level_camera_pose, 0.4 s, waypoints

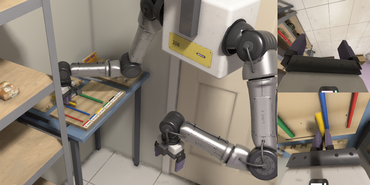R -348 1052 1445, 0 100 1, -48 1 -88, 11. L 132 971 960, 0 100 0, 66 0 -75, 94. Base. Camera 1903, 1 57 82, 100 -2 0
R413763611500600501452501412011 L533743490500600500566500425094 B500500500

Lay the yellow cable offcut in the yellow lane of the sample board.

R434764611500600501452501412000
